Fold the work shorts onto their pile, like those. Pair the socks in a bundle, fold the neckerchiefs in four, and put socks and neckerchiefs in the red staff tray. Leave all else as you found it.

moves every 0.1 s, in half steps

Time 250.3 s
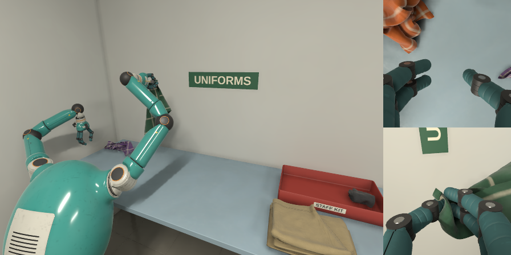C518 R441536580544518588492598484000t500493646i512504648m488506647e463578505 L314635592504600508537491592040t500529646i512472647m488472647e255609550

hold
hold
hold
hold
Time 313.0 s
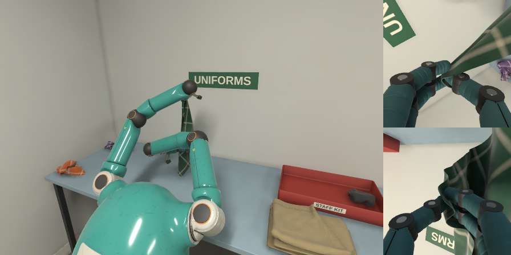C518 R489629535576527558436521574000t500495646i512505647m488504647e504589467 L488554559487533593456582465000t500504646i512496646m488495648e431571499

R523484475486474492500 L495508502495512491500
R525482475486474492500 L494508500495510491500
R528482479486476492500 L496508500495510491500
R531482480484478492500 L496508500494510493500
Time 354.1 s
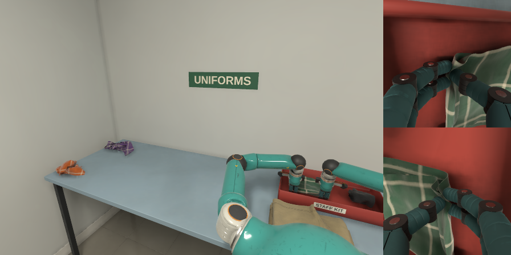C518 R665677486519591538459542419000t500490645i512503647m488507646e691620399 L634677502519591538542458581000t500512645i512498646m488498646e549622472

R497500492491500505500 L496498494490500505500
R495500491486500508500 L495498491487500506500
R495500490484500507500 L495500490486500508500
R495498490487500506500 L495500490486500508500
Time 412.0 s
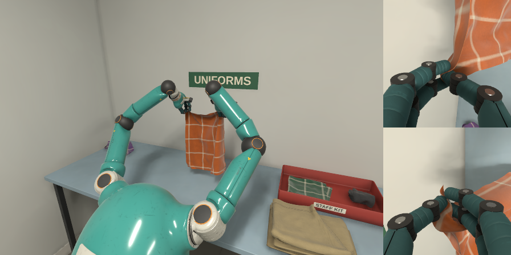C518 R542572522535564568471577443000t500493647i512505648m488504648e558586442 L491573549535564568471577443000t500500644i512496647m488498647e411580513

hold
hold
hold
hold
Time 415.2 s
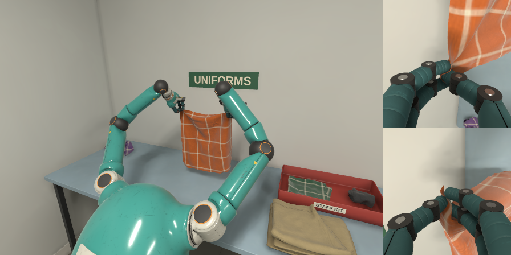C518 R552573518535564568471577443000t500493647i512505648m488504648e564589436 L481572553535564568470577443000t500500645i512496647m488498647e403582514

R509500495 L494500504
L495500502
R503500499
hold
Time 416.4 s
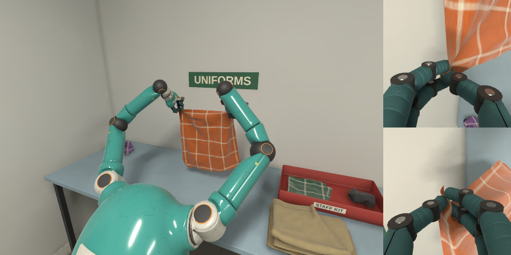C518 R554573517535564568471577443000t500493647i512505648m488504648e565589436 L480572554535564568471577443000t500500645i512496647m488498647e402582514

hold
hold
hold
hold
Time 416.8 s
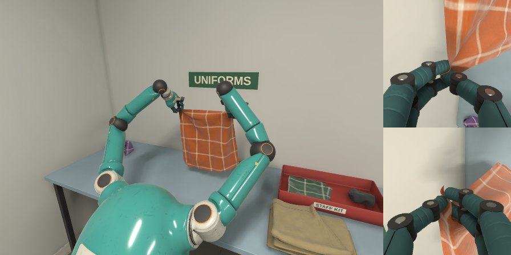C518 R554573517535564568471577443000t500493647i512505648m488504648e565589436 L480572554535564568471577443000t500500645i512496647m488498647e402582514

hold
hold
hold
hold
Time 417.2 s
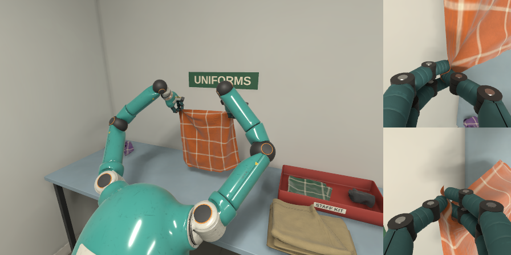C518 R554573517535564568471577443000t500493647i512505648m488504648e565589436 L480572554535564568471577443000t500500645i512496647m488498647e402582514

hold
hold
hold
hold
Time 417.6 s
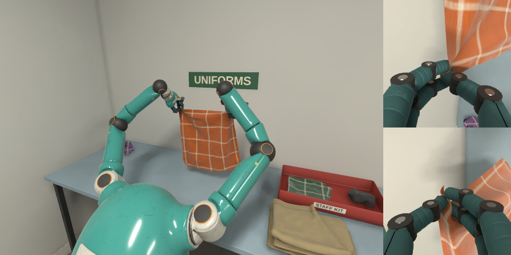C518 R554573517535564568471577443000t500493647i512505648m488504648e565589436 L480572554535564568471577443000t500500645i512496647m488498647e402582514

R494500487 L494500489
R487502473499500502500 L486502475497498501500
R480504458 L477504459
R475508449497500501500e512494475 L472508450497500501500
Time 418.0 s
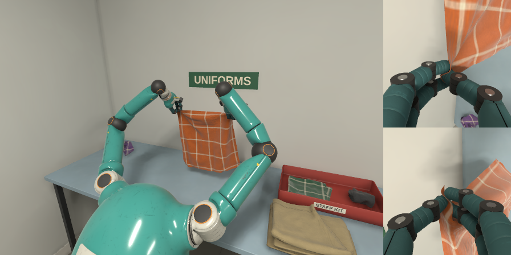C518 R551573512534565568470576442000t500493647i512505648m488504648e567589434 L477573549534565568471576442000t500500644i512496647m488498647e400582514

R472512446495500502500e513486462 L471514448497500503500
R473518444495500502500e515490463 L471520448495500502500
R474522447495500502500e515498472 L473522449495500502500
R475526449495500502500e514498469 L472526450495500502500
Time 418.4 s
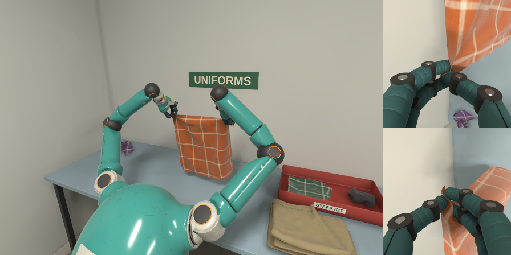C518 R545577500534567566470574440000t500493647i512505648m488504648e570587426 L471577538533567566470574440000t500500644i512496647m488498647e394583513

R477528450495500502500e512494464 L472528450495500502500
R477530450494500504500e512498468 L472532450494500504500
R478532453 L475534454
R480538458495500502500 L477540461495500502500
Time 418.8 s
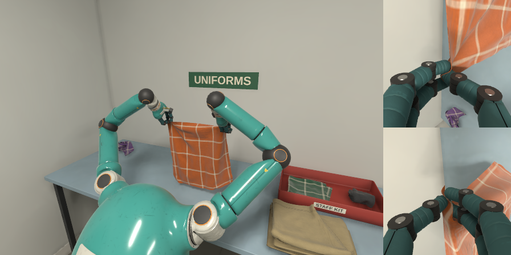C518 R540584489532570564468572438000t500493647i512505648m488504648e573587420 L465584527532570564469572438000t500500644i512496647m488498647e388584513

R489546474495500502500 L485548477494500504500
R498552493494500504500 L494552493494500504500e483514504
R510550517 L508550518495500502500e489516506
R520544536495500502500 L516544536495500502500
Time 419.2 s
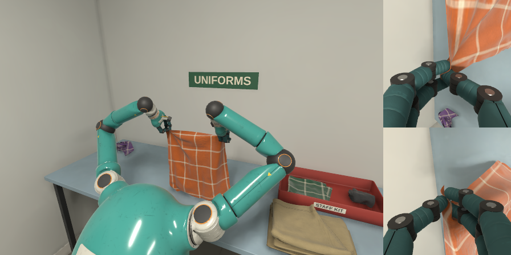C518 R539594487531572562467569436000t500493647i512505648m488504648e576591418 L464594525531572561467569435000t500500644i512496647m488498647e385587514

R525542546 L521542545
R527540547497500501500 L522540547497500501500
R526540544497500501500 L522540547497500501500
R524542544497500503500 L521542545497500503500
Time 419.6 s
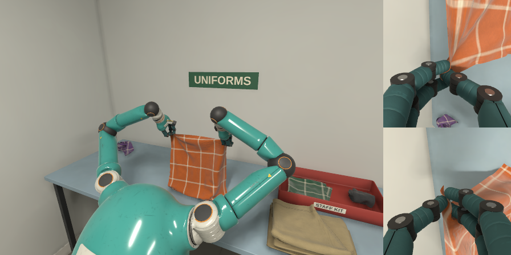C518 R544603496530574560466567434000t500493647i512505648m488504648e578597421 L469603534530574559466567434000t500500644i512496647m488498647e386592517

R525544546 L521542545497500503500
R525542546497500501500e505518510 L523542546497500501500
R525542546496500500500 L522542547497500501500
R525540546 L520542547497500501500
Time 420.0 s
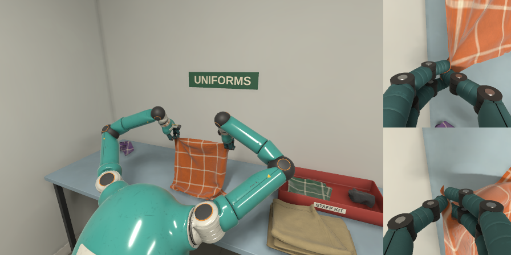C518 R548611504529576558465565432000t500493647i512505648m488504648e579601424 L473611542529576558465565432000t500500644i512496647m488498647e388596520

R525542546497500501500 L522542547497500501500e511514511
R526540544497500501500 L523540546497500501500
R524536542497500501500 L520534542497500501500
R522532537 L518530537
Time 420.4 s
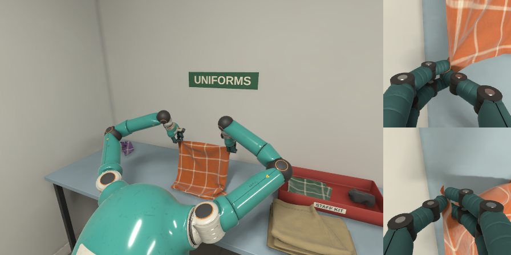C518 R553621514528578556465562430000t500493647i512505648m488504648e579605428 L478621552528578555465562430000t500500644i512496647m488498647e391599522

R517524528 L514524531499500502500
R512516520500502500500 L509516521
R508508512 L504508512
R504502506500500500500
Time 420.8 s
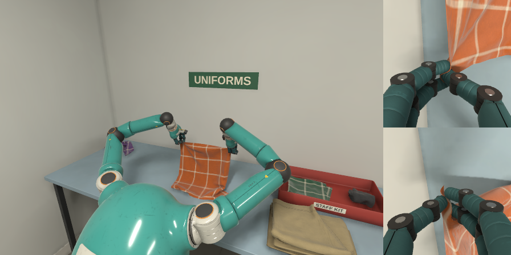C518 R555625519528579555464562430000t500493647i512505648m488504648e579607430 L480625557528579555464561430000t500500644i512496647m488498647e393601524

hold
hold
hold
R502494501498496495500 L501492503
R502488501497490490500 L501486503503500499500
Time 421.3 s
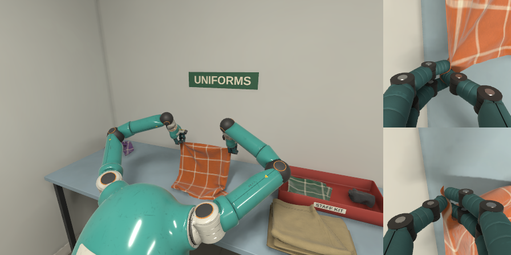C518 R555625519528579555466562429000t500493647i512505648m488504648e579607430 L480625557528579555464562430000t500500644i512496647m488498647e393601524

R503480503498482484500 L502480505505500498500
R505478509497478480500 L505478509505500498500
R508478514495478479500 L508478512505500498500
R509482516495476479500 L510482517506500496500
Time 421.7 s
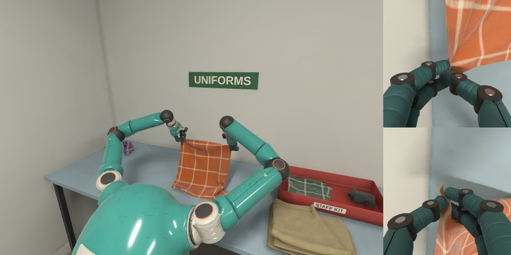C518 R556620521530576557485563424000t500493647i512505648m488504648e578605430 L481620559529576558465565432000t500500644i512496647m488498647e394600523

R508486518495476479500 L512486520508500497500
R509490521496476477500 L512490520507500498500
R510492523496476477500 L513494522505500498500
R512496524495476479500 L514496525506500496500
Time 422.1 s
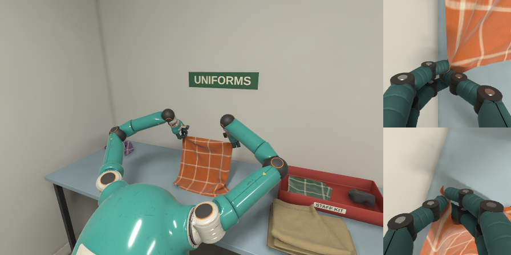C518 R558618525532573561510561421000t500493647i512505648m488504648e577605432 L484617563531573561467568435000t500500644i512496647m488498647e396600524

R514500529496478477500 L514500529508500497500
R517504534498478478500 L517502534508500497500
R518506535497480480500 L518504535506500496500
R519506533498484482500 L519506533506500496500
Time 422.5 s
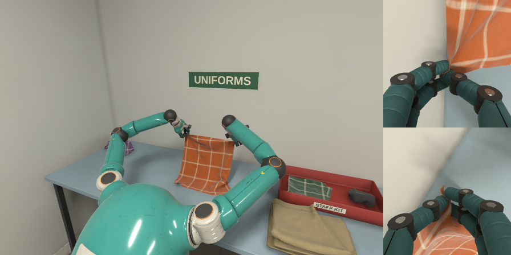C518 R562618532533569564532555423000t500493647i512505647m488504648e576606434 L488618570533569565469572438000t500500644i512496647m488498647e398602525

R513504527500488485500 L515506527505500498500
R510502519500492489500 L510504519
R505502509 L503500508503500499500
hold
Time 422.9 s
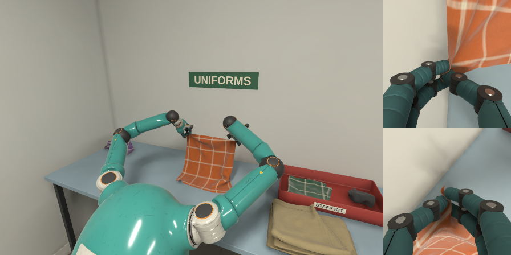C518 R564619537534567566541552425000t500493647i512505647m488504648e575607436 L490619575533567566470574440000t500500644i512496647m488498647e400603526

hold
L500500500
hold
hold
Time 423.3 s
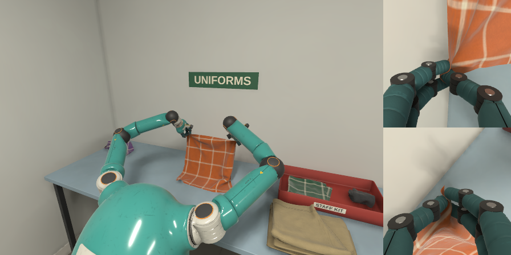C518 R564619537534567566541552425000t500493647i512505647m488504648e575607435 L490619575534567567470575441000t500500644i512496647m488498647e400603526

hold
hold
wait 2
R502502505500506500500 L502502505e505492498
R504504512499514502500e485490518 L506506511497500501500
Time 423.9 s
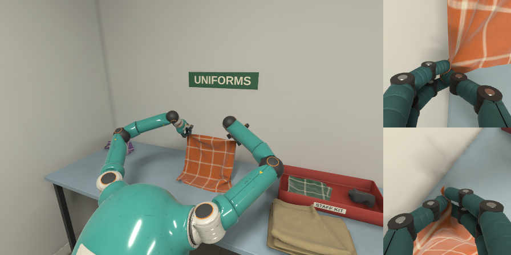C518 R565619537536567565539552424000t500493647i512505647m488504648e575607436 L490619575533567566470574440000t500500644i512496647m488498647e400602525

R505512519497522501500 L510512519
R509516525497530501500 L510518523497500501500
R511522528497534503500 L511522526497500501500
R511524528499534504500 L513524527497500501500
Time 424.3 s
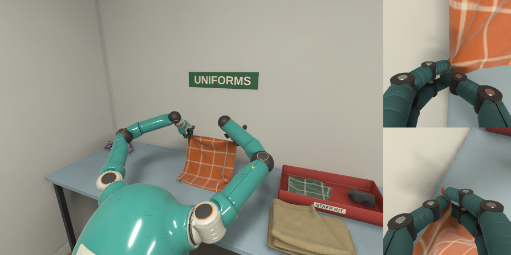C518 R567623542548569554520551416000t500493647i512505647m488504648e568605444 L493623580533569565469573439000t500500644i512496647m488498647e403604526

R512530530499532502500 L514530529497500501500
R513536533500530500500 L515536532
R515542532500528500500 L516542530
R514544529500524500500 L512544529
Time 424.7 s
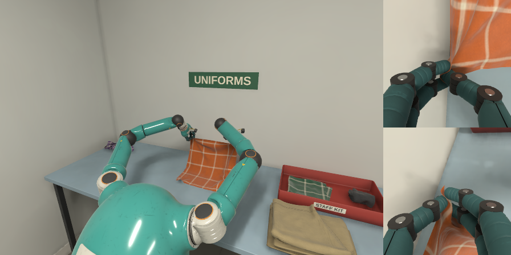C518 R570631549558570542501551414000t500493647i512505647m488503648e560608454 L496631587532570564469572438000t500500644i512496647m488498647e407607528

R512542524500520500500 L511540526
R511536521500518500500 L509534521
R509528514499514497500 L507526516
R505518509501508498500 L505520510
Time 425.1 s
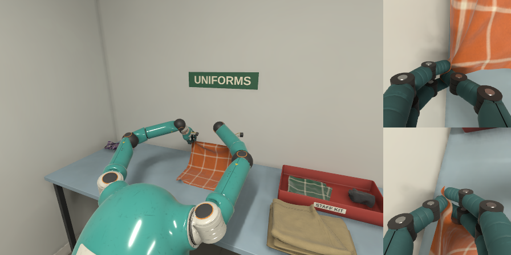C518 R572638553563570535492551414000t500493647i512505647m488503648e552612461 L498637591533569564469572438000t500500644i512496647m488498647e410611529

R502510505500504500500 L502510505
hold
hold
hold
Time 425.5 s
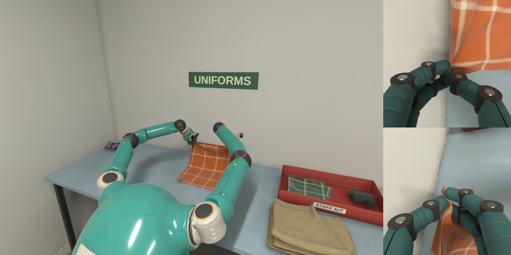C518 R572639554563570534490551414000t500493647i512505647m488503648e551613462 L498639591533569564469572438000t500500644i512496647m488498647e410612529

hold
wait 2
R497486492 L494488493
R494472483 L490472483
R488456471 L485456473
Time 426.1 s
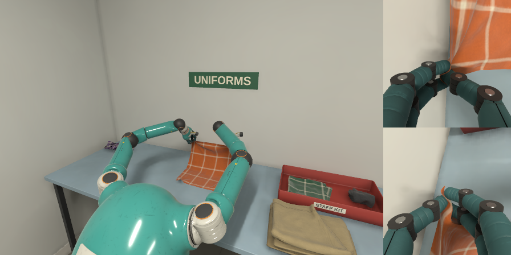C518 R571636552563570534490551414000t500493647i512505647m488503648e552611461 L497636590533569564469572438000t500500644i512496647m488498647e409610529

R483448466 L482448465
R482442463 L480442464
R483440461 L480442462
R481442460e507462477 L480442462
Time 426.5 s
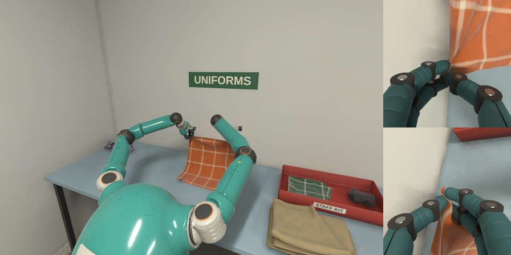C518 R568625545563569534490551414000t500493647i512505647m488503648e555605457 L494626583533569564469572438000t500500644i512496647m488498647e405605527

R481444460 L479442461
R481442460500502500500 L479442461
R481442460 L479442461
R481444460e497458475 L480442462
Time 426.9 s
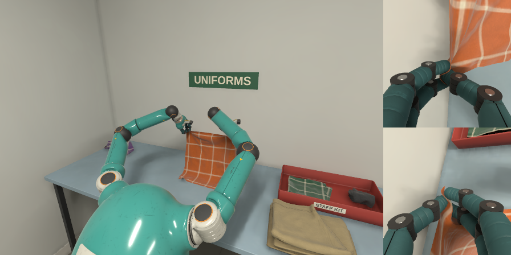C518 R563611535563569534490551415000t500493647i512505647m488503648e556597452 L489611573533569564469572438000t500500644i512496647m488498647e402599524

R484442459e496454473 L483442461
R488440461500500500500e495458474 L485442462
R489442461e495468479 L487440463
R490444460 L489442461
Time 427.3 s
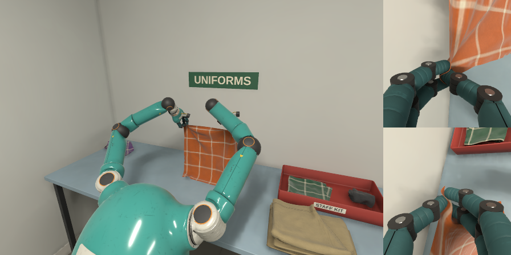C518 R560599527563569534490551415000t500493647i512505647m488503648e555589446 L486599565533569564469572438000t500500644i512496647m488498647e401594521

R490444455 L489444457e501466481
R489448451 L487448452
R487454445 L484454447
R487466441 L485466440
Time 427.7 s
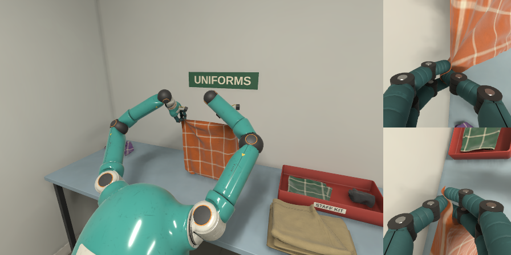C518 R557587516563569534490551415000t500493647i512505647m488503648e555583441 L483587554533569564469572438000t500500644i512496647m488498647e401587518

R486474437 L486474438
R487480439 L485482440
R489486446 L486488447
R492494460 L490494460499500502500
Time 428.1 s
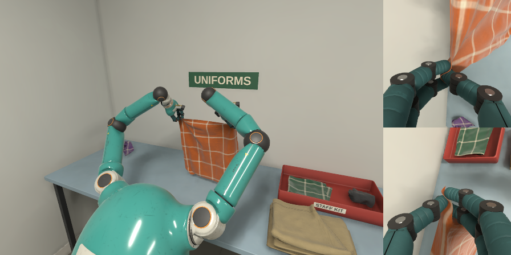C518 R554583504564569534490552415000t500493647i512505647m488503648e558577431 L480583542533569564469572438000t500500644i512496647m488498647e400584515

R496500473 L493498474
R499502487 L497500486
R500502496
hold
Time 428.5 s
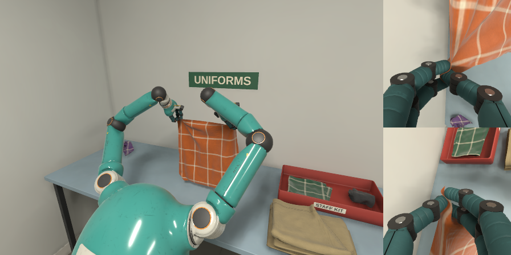C518 R553582500564569534490551415000t500493647i512505647m488503648e558575427 L479582538533570564469572438000t500500644i512496647m488498647e399583514

hold
hold
hold
hold
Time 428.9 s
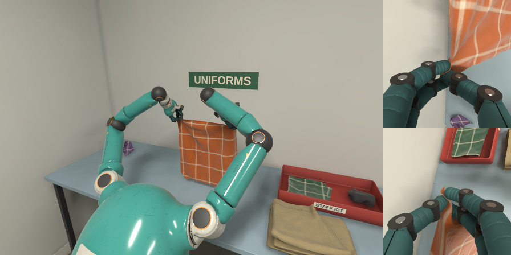C518 R553582500564569534490551415000t500493647i512505647m488503648e558575427 L479582538533570564469572438000t500500644i512496647m488498647e399583514

hold
hold
hold
hold
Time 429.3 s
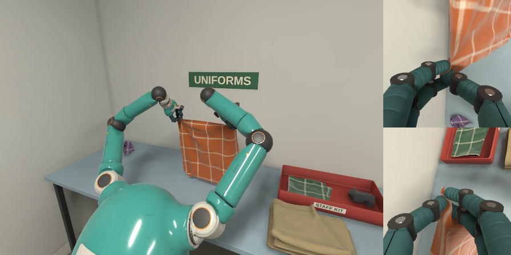C518 R553582500564569534490551415000t500493647i512505647m488503648e558575427 L479582538533570564469572438000t500500644i512496647m488498647e399583514

hold
hold
hold
hold
